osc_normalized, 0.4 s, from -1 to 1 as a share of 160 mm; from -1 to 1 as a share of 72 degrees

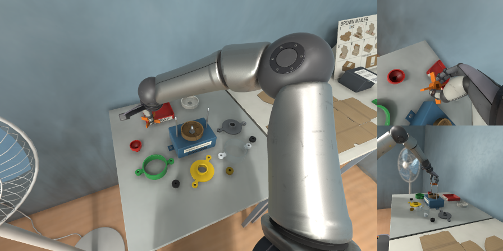R 576 -71 142, -1 -1 -100, 100 2 -1, 18, tips 12 23 104, 20 53 106, 5 55 105, -8 36 47. Base. Head -22 48. Camera 124 -30 581, 62 -26 -74, -38 -92 0

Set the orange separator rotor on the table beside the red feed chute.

[-0.001, 0.001, -0.483, 0.003, 0.002, -0.001, 0.93, 0.000, -0.045, 0.019, 0.001, 0.020, 0.007, 0.001, 0.013, 0.008, 0.000, 0.000, 0.000, 0.000, 0.000, 0.000, 0.000, 0.000]
